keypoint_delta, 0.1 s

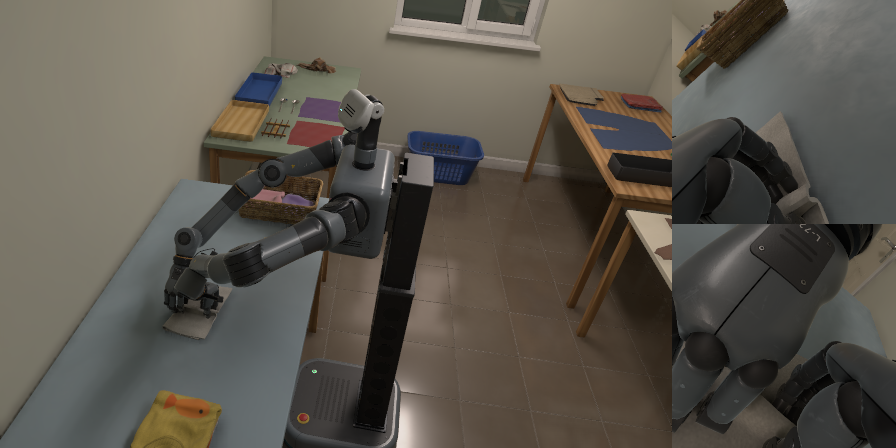R -391 1277 1311, -1 100 0, -22 0 -98, 20, tips 17 27 124, 25 64 125, 6 64 124, -13 56 121. L -299 1277 1298, 0 100 0, -14 0 -99, 18, tips 16 -26 124, 25 -62 124, 6 -61 125, -13 -57 122. Base. Camera 2098, 5 57 82, 100 -9 0

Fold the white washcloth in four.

R500506500496500485504500519t500506499i500496500m500496500r500494500 L499505499505501517500501481t501492499i500504500m500505500r501507499 B500500500
